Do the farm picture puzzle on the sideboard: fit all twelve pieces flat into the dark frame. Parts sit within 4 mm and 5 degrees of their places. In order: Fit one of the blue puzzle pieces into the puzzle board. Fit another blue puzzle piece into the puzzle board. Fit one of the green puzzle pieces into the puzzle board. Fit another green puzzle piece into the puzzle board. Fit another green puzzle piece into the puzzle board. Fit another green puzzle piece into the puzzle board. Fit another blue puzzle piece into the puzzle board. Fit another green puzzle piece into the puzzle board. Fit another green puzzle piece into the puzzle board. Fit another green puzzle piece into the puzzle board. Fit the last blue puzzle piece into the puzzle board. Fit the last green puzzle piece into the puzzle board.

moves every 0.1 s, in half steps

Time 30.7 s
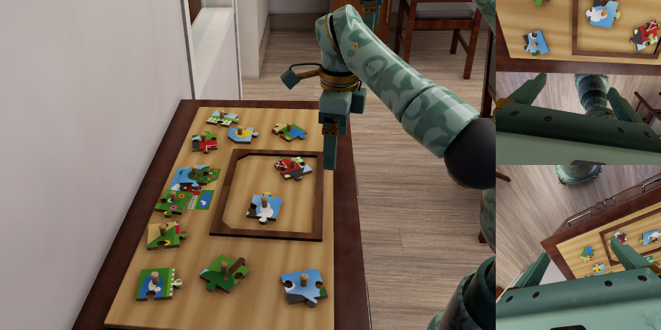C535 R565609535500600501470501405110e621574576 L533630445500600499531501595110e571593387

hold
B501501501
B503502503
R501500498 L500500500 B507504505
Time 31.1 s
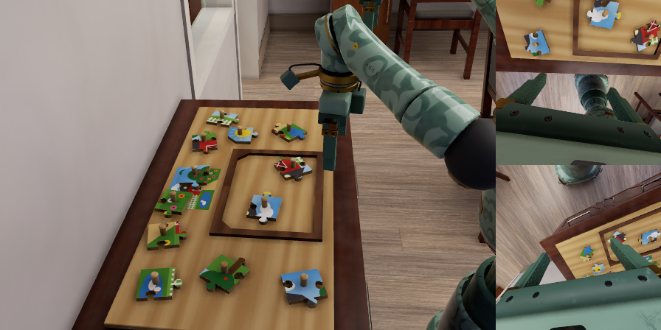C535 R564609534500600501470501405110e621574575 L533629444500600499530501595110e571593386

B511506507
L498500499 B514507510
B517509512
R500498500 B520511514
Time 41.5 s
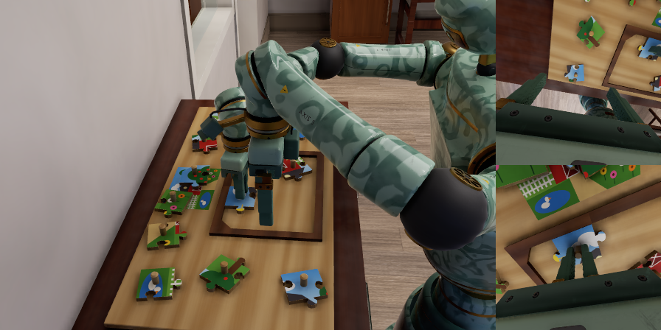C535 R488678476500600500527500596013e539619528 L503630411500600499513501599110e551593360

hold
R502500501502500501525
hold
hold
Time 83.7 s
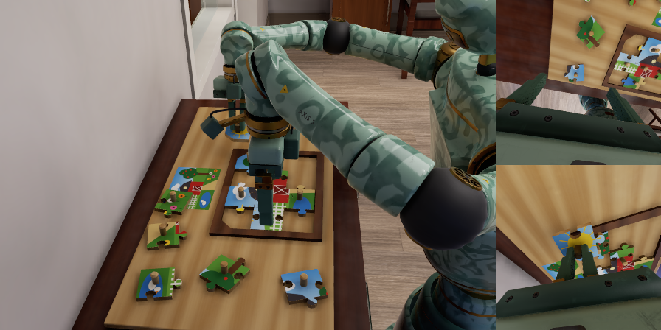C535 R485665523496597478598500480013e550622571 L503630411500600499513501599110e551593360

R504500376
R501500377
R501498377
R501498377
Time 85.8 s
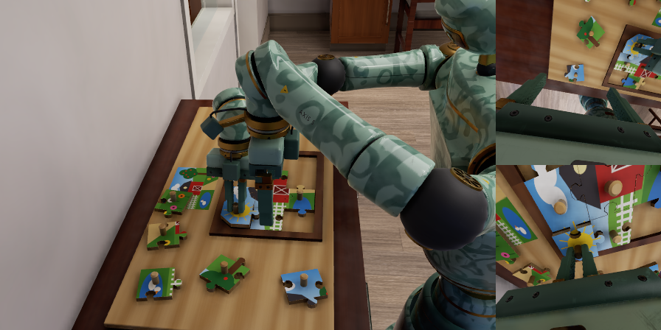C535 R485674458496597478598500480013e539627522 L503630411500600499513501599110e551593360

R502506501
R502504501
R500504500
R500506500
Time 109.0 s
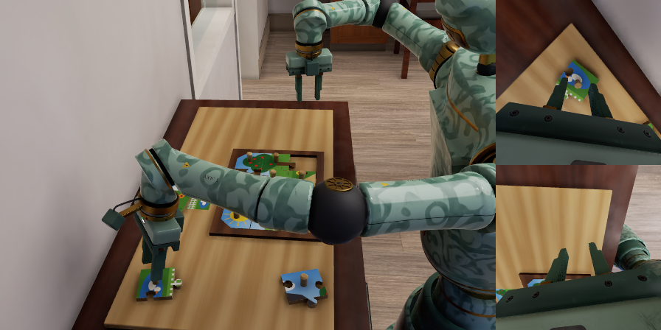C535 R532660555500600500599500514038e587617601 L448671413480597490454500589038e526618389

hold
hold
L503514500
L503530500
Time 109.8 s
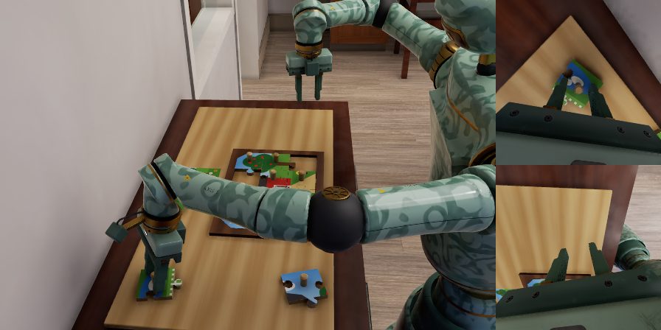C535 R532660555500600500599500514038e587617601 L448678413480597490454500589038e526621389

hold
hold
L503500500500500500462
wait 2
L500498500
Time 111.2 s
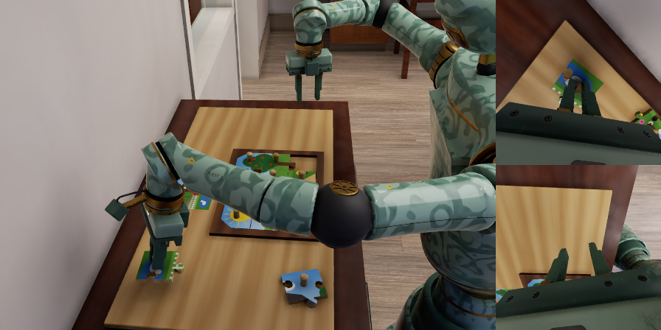C535 R532660556500600500599500514038e587617601 L451668415479597493468500595013e527616384

L555486533498574499500
L562494538498582499500
L563500539500586500500
L563500539501586498500
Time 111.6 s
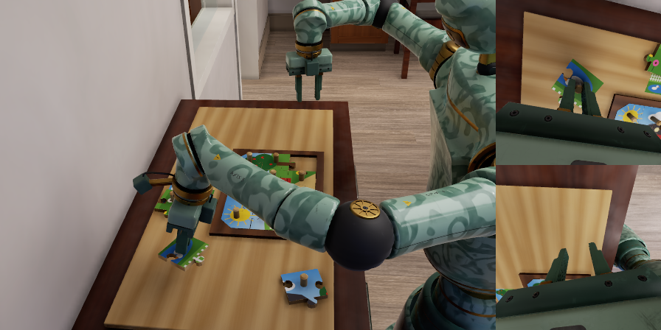C535 R532660555500600500599500514038e587617601 L463666422478597505524501597013e532617374

L565500540501586498500
L565500540500586500500
L565500540500586500500
L566500538498586499500
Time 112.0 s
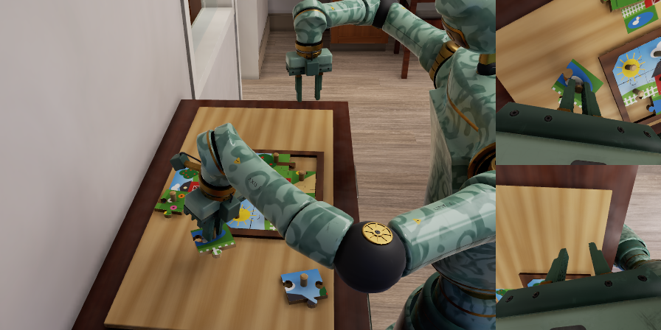C535 R532660555500600500599500514038e587617601 L477666430485597517576501565013e534621369

L566500538498586499500
L564500537500586500500
L564500537500586500500
L566500538498586499500
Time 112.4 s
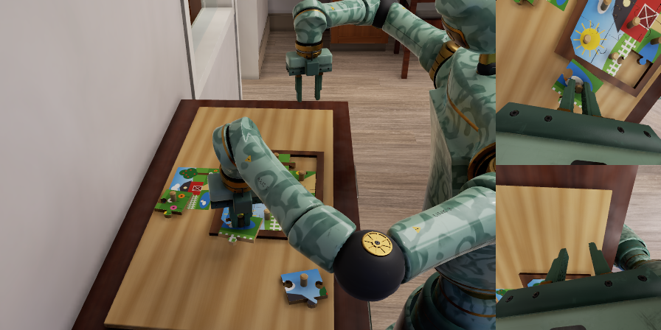C535 R532660555500600500599500514038e587617601 L490666438498597522600501507013e534624369

L566498538498586499500
L564500537501584498500
L563500536501584498500
L564498534500586500500
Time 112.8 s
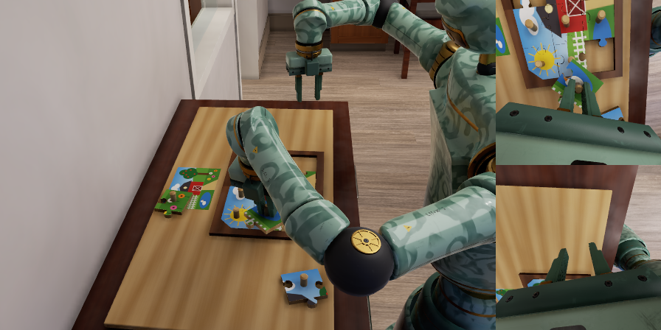C535 R532660555500600500599500514038e587617601 L503665446512597519585500447013e531626373

L564498534499584502500
L560500534498580499500
L550504529498566499500
L537512520500550500500
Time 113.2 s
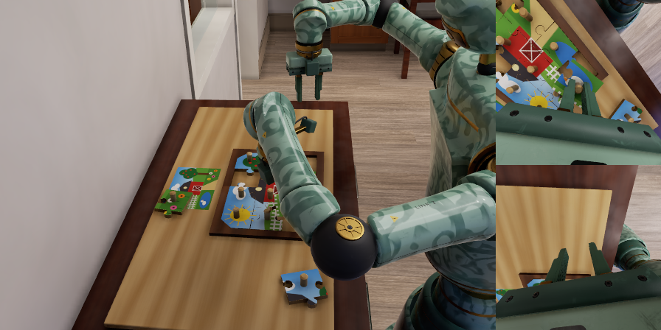C535 R532660556500600500599500514038e587617601 L516666453520597509543500410013e528627381

L523526512500530500500
L511540505501512498500
L503538502
L501522498
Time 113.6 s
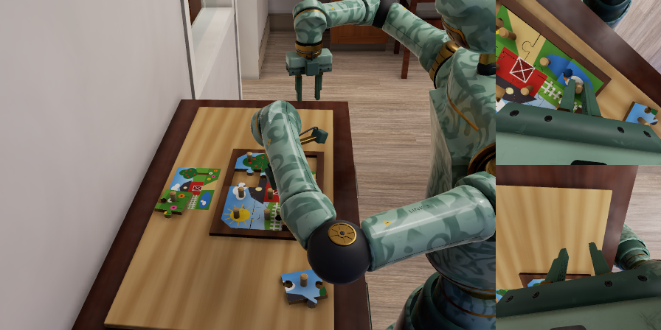C535 R532660555500600500599500514038e587617601 L519673455522597507530500405013e527632383

L501506498
L500500500
hold
hold
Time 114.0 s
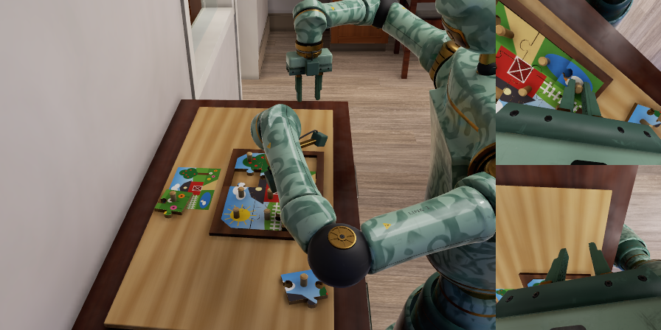C535 R532660555500600500599500514038e587617601 L518674455522597507530500405013e527633383

hold
hold
hold
L501498498
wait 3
L503502500
L503506500498500499500
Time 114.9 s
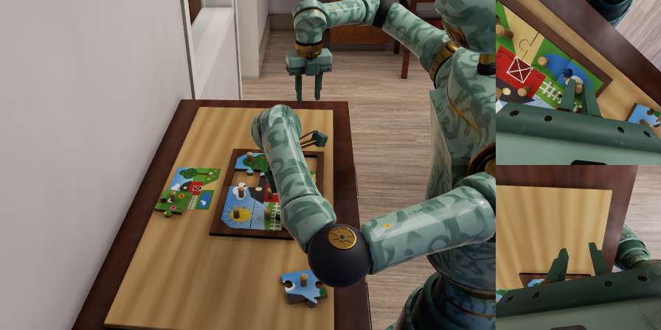C535 R532660555500600500599500514038e587617601 L519674455522597507530500405013e527633383

L500510500497500498500
L500508500
L500506500
L501504498
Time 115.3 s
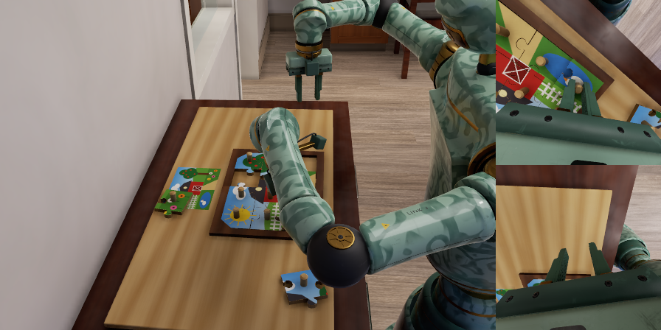C535 R532660555500600500599500514038e587617601 L519676455523597506530498405013e527634383

L501506498
L500506500
L502508501
L502508501
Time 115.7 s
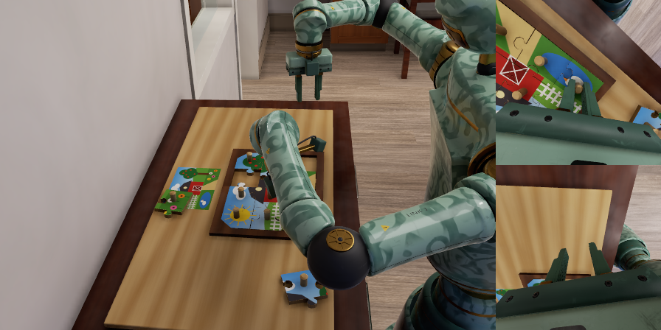C535 R532660555500600500599500514038e587617601 L519678455523597506530498405013e527635383

L503506500
hold
hold
L500500500500500500525
hold
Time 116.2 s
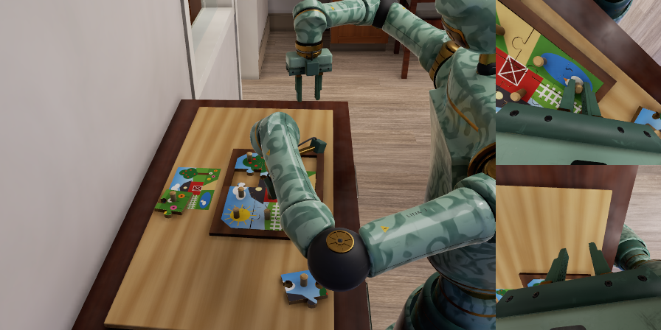C535 R532660555500600500599500514038e587617601 L519678455523597506530498405018e527636383

hold
hold
L503496500
L503476500
L501454496
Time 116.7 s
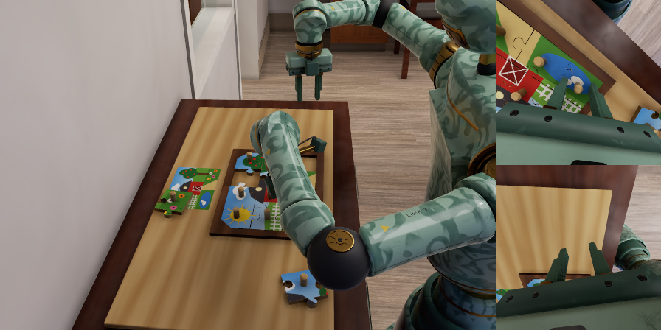C535 R532660555500600500599500514038e587617601 L519676455523597506530498405038e527634383

L500446480500494503500
L501452458498486506500
L500464428497476510500
L498476404495468514500
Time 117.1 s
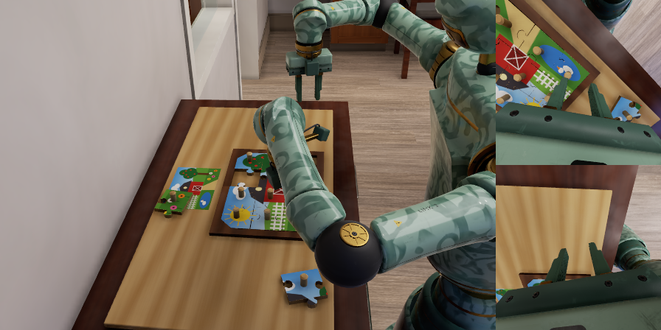C535 R532660556500600500599500514038e587617601 L518667446518598507540499408038e530627375

L499490390492464514500
L498500384491462513500
L497510386491462513500
L498518394491466513500
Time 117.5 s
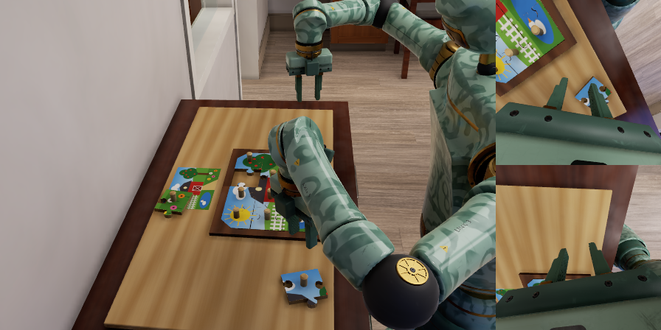C535 R532660555500600500599500514038e587617601 L517666423506600505563500422038e544625356

L499524417490474510500
L498526442492480507500
L500518470
hold
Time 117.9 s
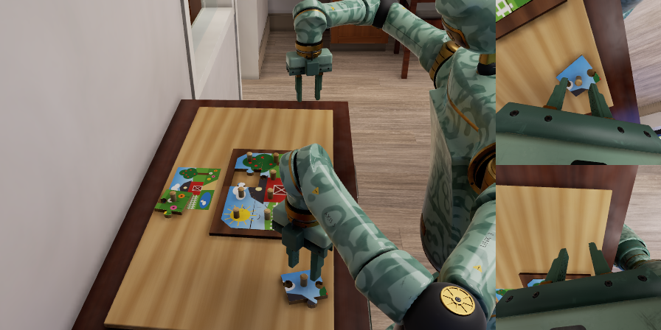C535 R532660555500600500599500514038e587617601 L517671410500600500574500432038e553627347

hold
hold
hold
hold
L498500499
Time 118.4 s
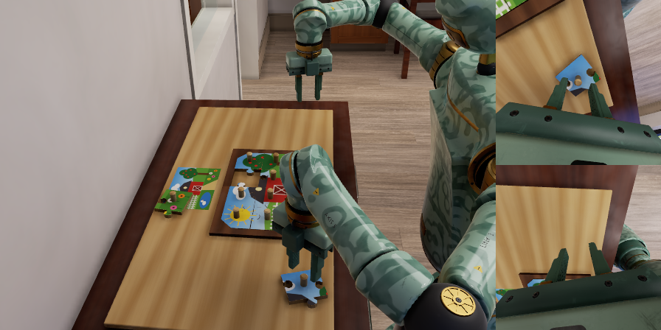C535 R532660555500600500599500514038e587617601 L517671409500600500573500432038e553627347

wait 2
L502498501
hold
L502502501
L500514500
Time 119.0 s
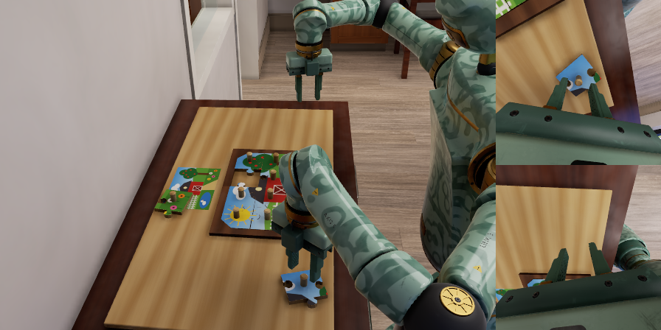C535 R532660555500600500599500514038e587617601 L517671410500600500573500432038e553627348

L501528498
L501534498
L502528501
L502516501
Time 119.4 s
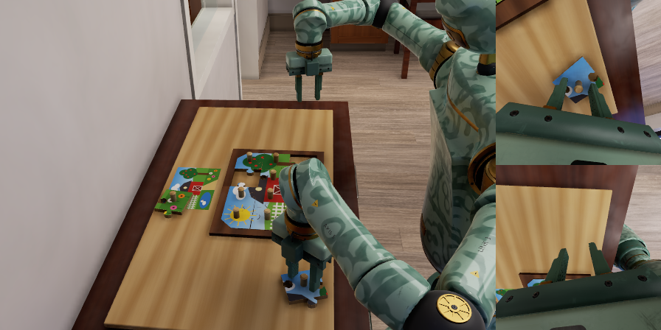C535 R532660555500600500599500514038e587617601 L517678410500600500573500432038e553630347

hold
hold
hold
L500500500500498500462
hold
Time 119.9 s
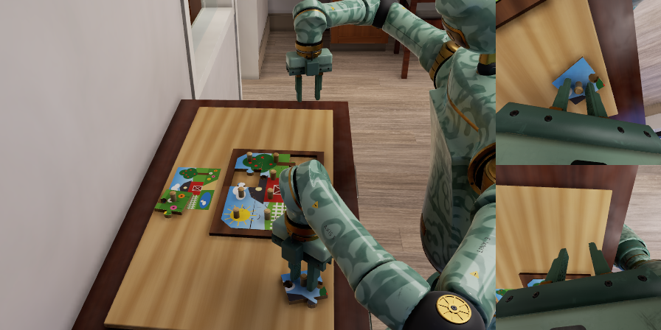C535 R532660555500600500599500514038e587617601 L517678410500600500574500433014e553630347

L500498500500500500500
hold
L503486500
L503466500
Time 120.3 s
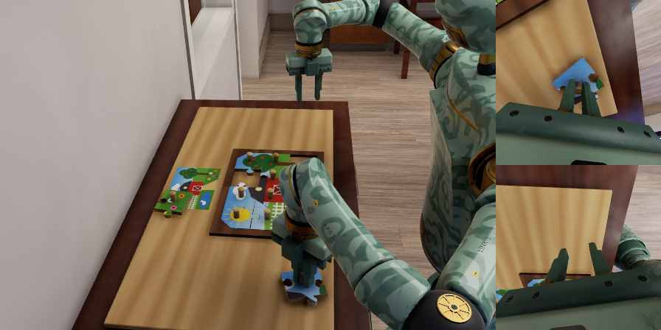C535 R532660555500600500599500514038e587617601 L517676409500600500574500432013e553630347

L497450510500496500500
L492446529500488500500
L483456557500476500500
L473474587500464500500
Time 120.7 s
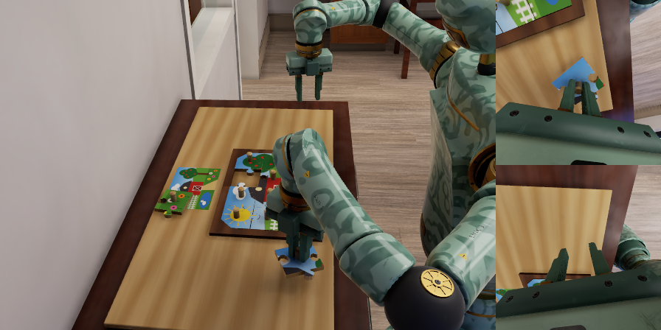C535 R532660555500600500599500514038e587617601 L514666418500600500582500442013e548624352

L466488607500454500500
L464496617500450500500
L461498620502448501500
L460498622502448501500
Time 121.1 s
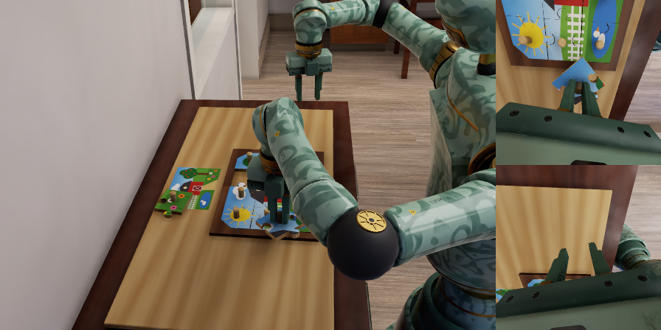C535 R532660555500600500599500514038e587617601 L506666443501600499597499475013e533618372

L460500622502448501500
L462500623502448501500
L462500623502448501500
L460498622502448504500
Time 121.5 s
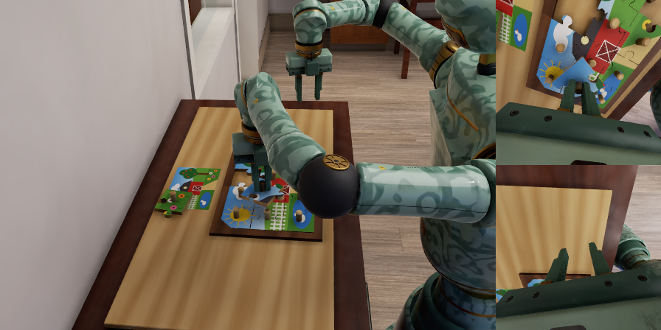C535 R532660555500600500599500514038e587617601 L498666468501600499599499513013e525613398

L461500618502448504500
L463500614503450502500
L468504598502458501500
L476514574502470501500
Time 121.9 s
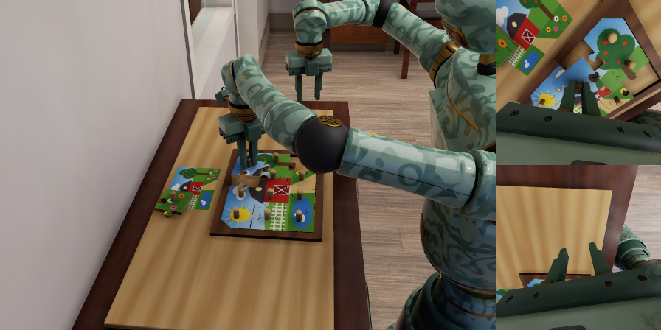C535 R532660556500600500599500514038e587617601 L492667491501600499590499544013e526612425

L485528544500482503500
L493542517
L498540503502498501500
L498522499
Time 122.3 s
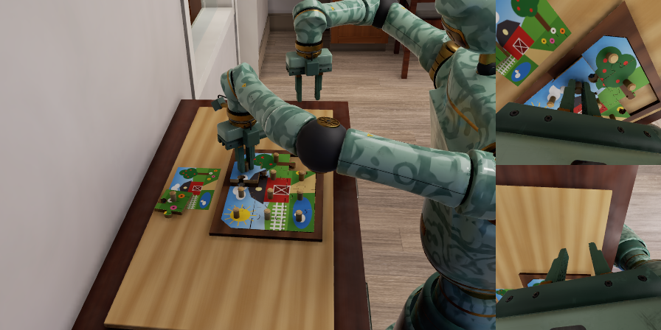C535 R532660555500600500599500514038e587617601 L490674494500600500587500549013e527617432

L501506498
L501500498
hold
hold
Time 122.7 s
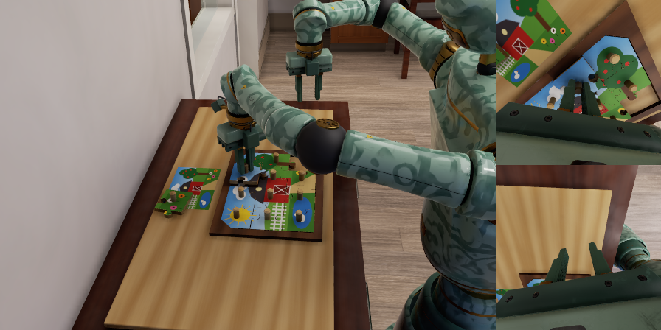C535 R532660555500600500599500514038e587617601 L490675494500600500587500549013e526618432

hold
L503502500
L501506498
L500508497
L498506499
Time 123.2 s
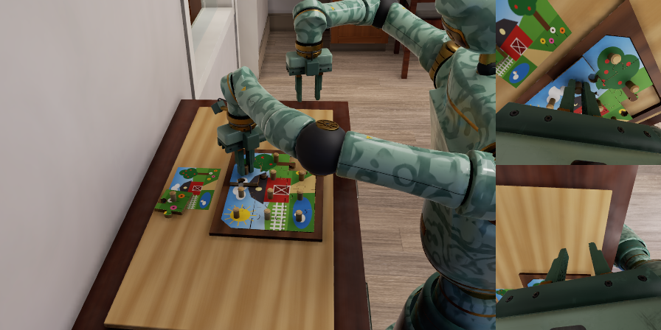C535 R532660555500600500599500514038e587617601 L490676494500600500587500549013e526618431

L500506500
L502504501499500502500
L503506500
L503506500
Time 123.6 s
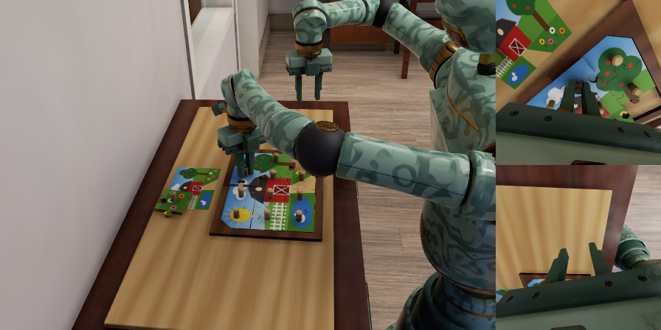C535 R532660555500600500599500514038e587617601 L490677494499600499587501549013e526619432

L501506498
L500506500
L502504501
L502502501
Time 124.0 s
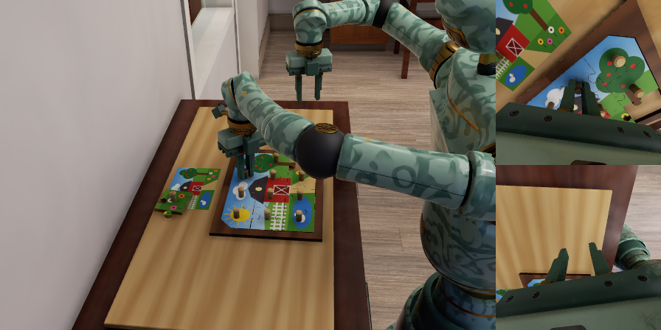C535 R532660555500600500599500514038e587617601 L490679494500600499587501549013e526620432

L501498498
hold
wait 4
L502498501500500500525
hold
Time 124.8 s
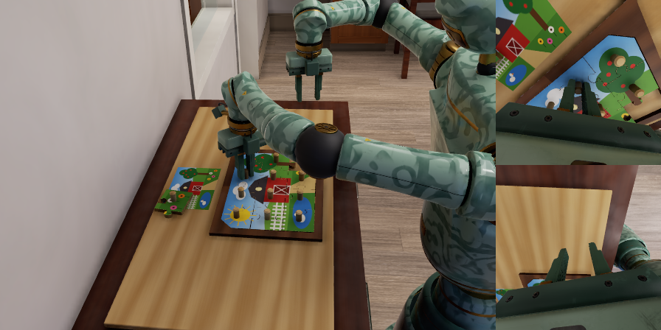C535 R532660555500600500599500514038e587617601 L490679494500600499587501549027e526620432

hold
hold
L501490498
L501468498
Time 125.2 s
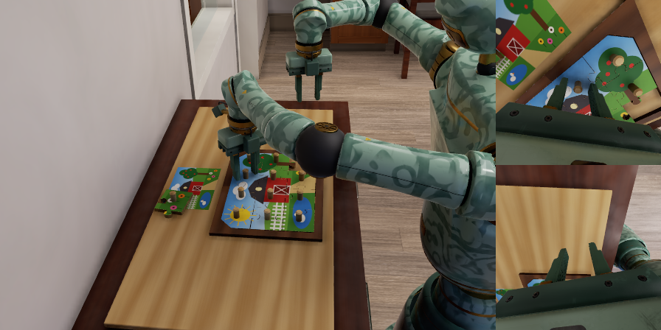C535 R532660555500600500599500514038e587617601 L490677494500600499587501549038e526619432

L494450495502496501500
L478446489508492503500
L452454477514484508500
L426470466521474513500
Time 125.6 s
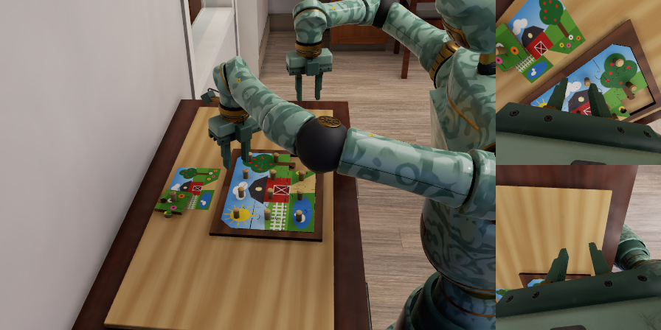C535 R532660556500600500599500514038e587617601 L483667491495600506582501557038e526615429

L407482454523468517500
L398492450525466521500
L396500449525466523500
L399510451522466524500
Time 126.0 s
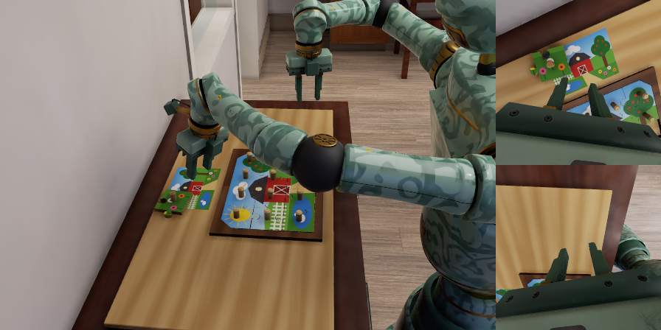C535 R532660555500600500599500514038e587617601 L461666481478596519566500575038e524617419

L412516458518470523500e494518471
L434522469511476518500e499514482
L458520479508486513500
L481512491
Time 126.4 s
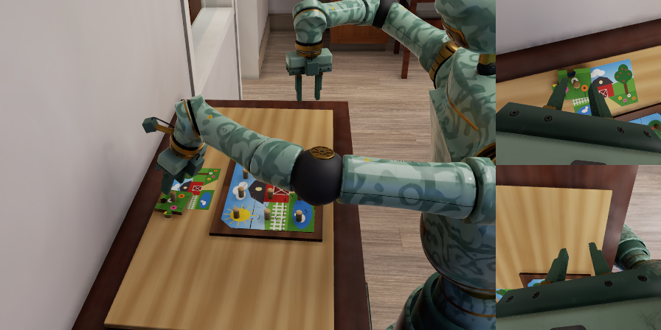C535 R532660556500600500599500514038e587617601 L449671475465591523554500584038e523620415

hold
L502498501
hold
L501498498500498500500
L500500500
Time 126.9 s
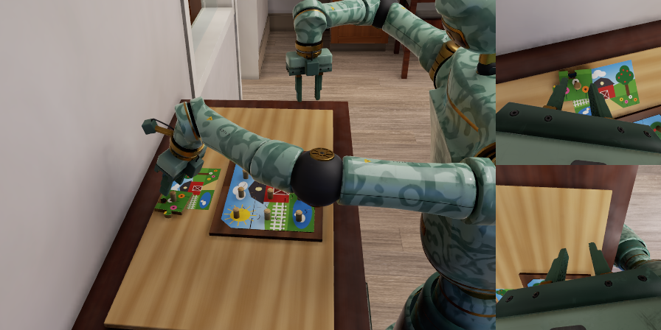C535 R532660555500600500599500514038e587617601 L449671475465591523554500584038e523621414

L499512502
L499526502
L500534500
L501530498
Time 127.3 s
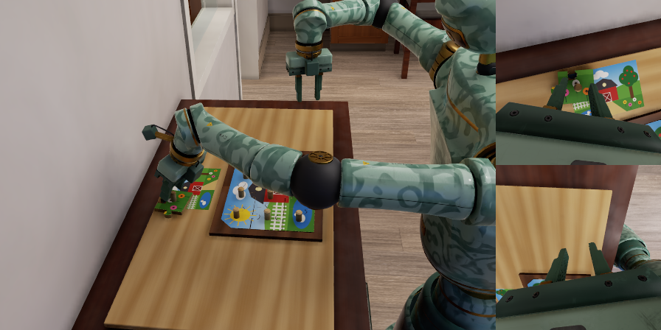C535 R532660555500600500599500514038e587617601 L448676475465591522554500584038e523624415

L501518498
hold
L500500500
hold
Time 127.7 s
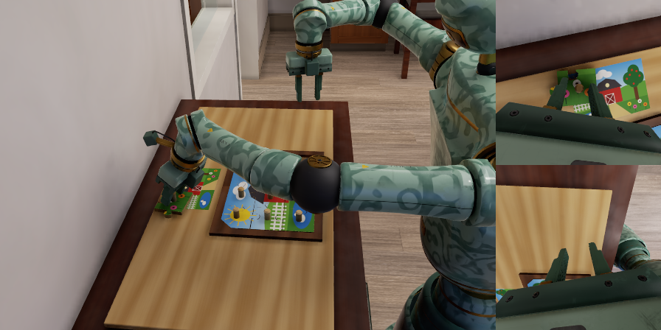C535 R532660555500600500599500514038e587617601 L448678475464591522553500585038e523625415

hold
L501498498500500500462
hold
hold
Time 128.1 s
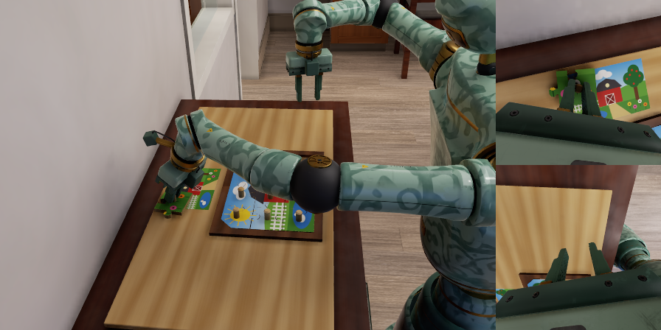C535 R532660555500600500599500514038e587617601 L448678475465591522554500584013e523625415

hold
L502496501
L503478500
L504456501
L518446506
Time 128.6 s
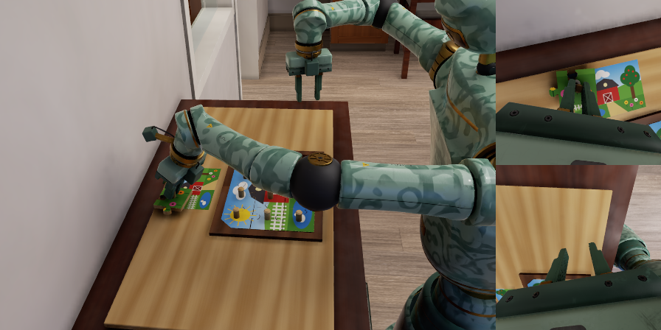C535 R532660555500600500599500514038e587617601 L448674475464591522553500585013e523623415

L538448516
L563462526500496500500e503458475
L584480537
L601492544500496497500
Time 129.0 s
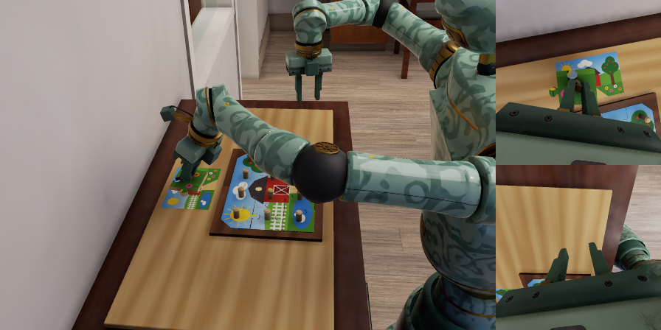C535 R532660555500600500599500514038e587617601 L460666480463590522552500586013e524615410

L609498548500494497500
L613500548
L612500547498496499500
L611500549498494499500
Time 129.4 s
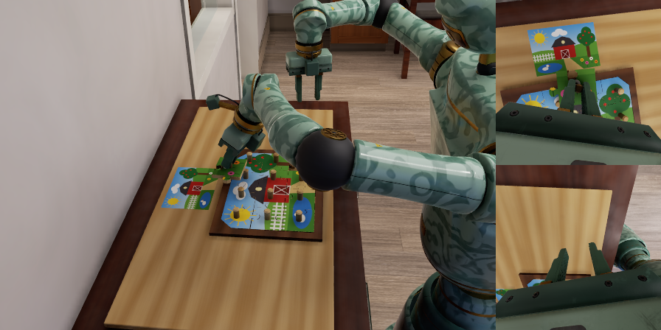C535 R532660555500600500599500514038e587617601 L483665490463590521549500587013e525608410

L611502549500494497500
L612500550501494498500
L611500549500494500500
L606500545500496500500
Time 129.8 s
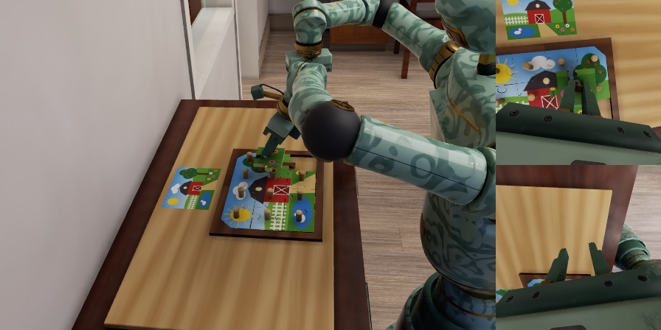C535 R532660555500600500599500514038e587617601 L506665501462590519545500590013e528600419

L598500542498496499500
L577508534
L554518525501498498500
L531532512501498498500
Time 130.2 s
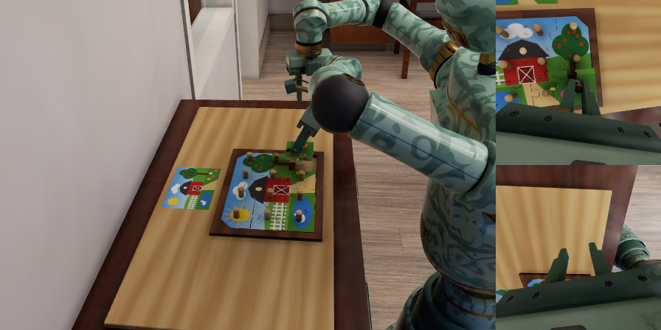C535 R532660556500600500599500514038e587617601 L523667508462591518543500590013e532596430

L510542503
L502532501
L500514500
L501502498
